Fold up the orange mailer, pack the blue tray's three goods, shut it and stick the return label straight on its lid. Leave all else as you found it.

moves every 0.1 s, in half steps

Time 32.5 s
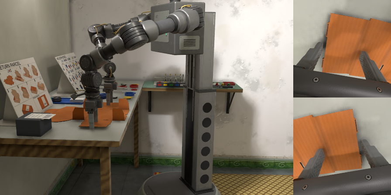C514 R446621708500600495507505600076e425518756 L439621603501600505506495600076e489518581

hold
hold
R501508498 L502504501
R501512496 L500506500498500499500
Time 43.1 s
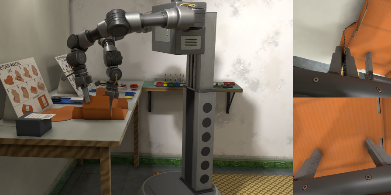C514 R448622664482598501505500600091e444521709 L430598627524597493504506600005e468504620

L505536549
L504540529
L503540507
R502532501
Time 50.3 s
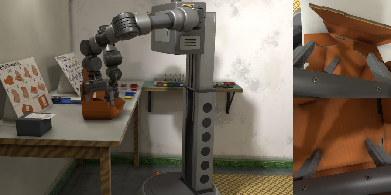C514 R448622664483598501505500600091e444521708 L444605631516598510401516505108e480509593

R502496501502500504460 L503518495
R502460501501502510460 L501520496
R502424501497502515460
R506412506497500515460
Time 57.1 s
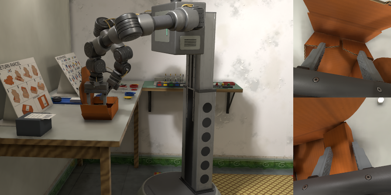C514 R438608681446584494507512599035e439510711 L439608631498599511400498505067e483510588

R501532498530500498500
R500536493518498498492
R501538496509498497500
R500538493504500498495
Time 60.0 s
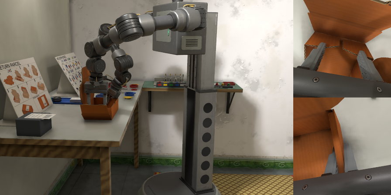C514 R439619684447585504506499600009e443520709 L439607631499599510400498505067e482510589

R487522501498500511500 L507460497500504500460
L499428497506528513460
R486520503 L496416492509556526460
L498430467511572534462
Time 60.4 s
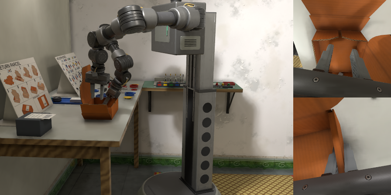C514 R439619684447585503506500600009e444520708 L440595631493599514403490523036e486502582

L497452440513576535500
L495476417514576536500e572480428
L492494411513578538500
L489506408512578537500
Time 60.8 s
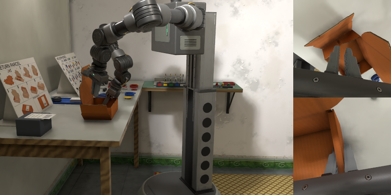C514 R438619684447585504506499600009e443519708 L439588615479592532440462570012e502497566

L490512411512578537500
L494532426512576537500
R492520502 L497554447512574537500
L494570487508556527500
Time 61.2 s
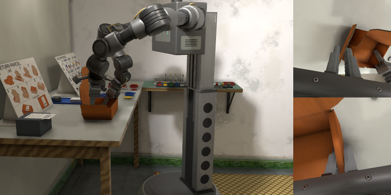C514 R438619684447585504506499600009e443519709 L438595602478583551493447584012e509502562

L489568527505536518500
L490528565502512516500
R492520502 L495486586501494520525e521502487
L498476593505480532500e545514472
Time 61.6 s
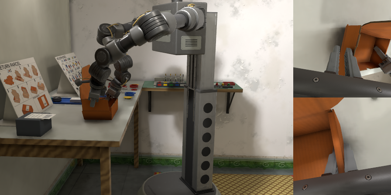C514 R438619684447585503506500600009e443519709 L437598615471579553506446584012e508508563

L501494592512472539532e550546476
R492520502 L500522579519478529500e534568492
L498544561517488514500e504566512
L493552539498496506500e476544525
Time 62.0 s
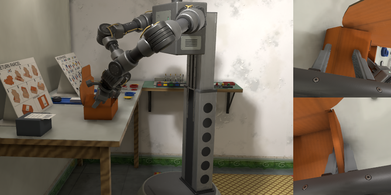C514 R438619684447585503506500600009e443519709 L437602630452568555505439579044e514518561

L492550523478498504500e462516528
L487532520459500504500
L485516519451500501500
L487506513464500500500
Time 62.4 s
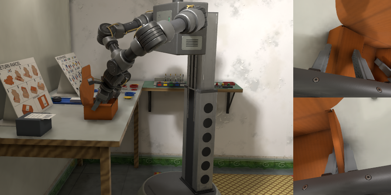C514 R438619684447585503506500600009e442519710 L435606635450578536506462592044e505518567

L492506504483500501500
hold
hold
hold
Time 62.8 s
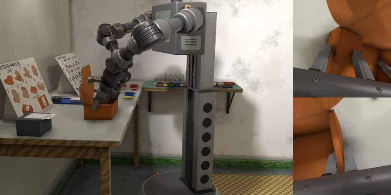C514 R438619684447585503506500600009e443519709 L434606635449580533506466594044e502517569

L498510503483498501500
L493518510466498501495
L492524512457500503500
L495528504460500502486
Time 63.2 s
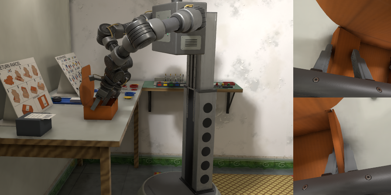C514 R438619684447585504506500600009e443519709 L433608635447584513506488599035e495516575

L496532502470500502500
L497538505481502499492
L498540503491502499500
L499544504497502498496
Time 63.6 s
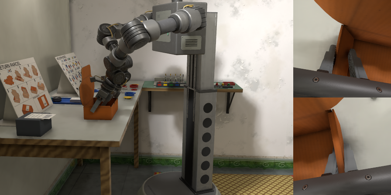C514 R438619684447585504506500600009e443519709 L433613634446584501506502600026e489517582

L499542502
L498542499499500497483
L497532491501500503500
L493522488502500508500e508512496
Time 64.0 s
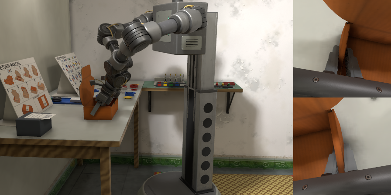C514 R438619684447585504506500600009e442519710 L433616633446584502507502600013e490520582

L492518490499498509500
hold
L496514492
L496514492497498501497
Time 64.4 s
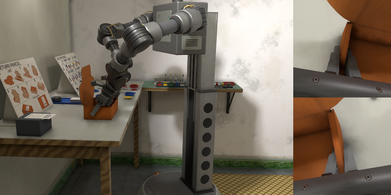C514 R438619684447585504506500600009e442519710 L433617632443582502507502600011e491520581

hold
hold
hold
hold
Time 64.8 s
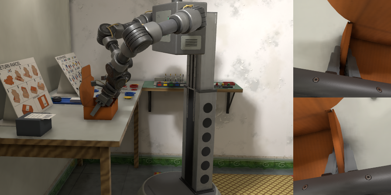C514 R438619684447585504506500600009e443519709 L433617632443582502507502600010e491520581

hold
L497522493
L497532493498498499496
L496540495498500499507
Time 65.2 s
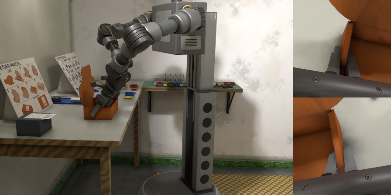C514 R438619684447585504506500600009e443519709 L432617632443582502506502600010e491521580

L496544495
L496548495496500502509
L494548494497500505505
L493542496500500507492
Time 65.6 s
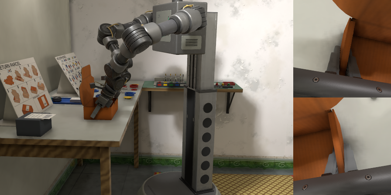C514 R438619684447585503506500600009e443519709 L433620632447585501506502600011e490522582

L493540496501500510496
hold
hold
hold
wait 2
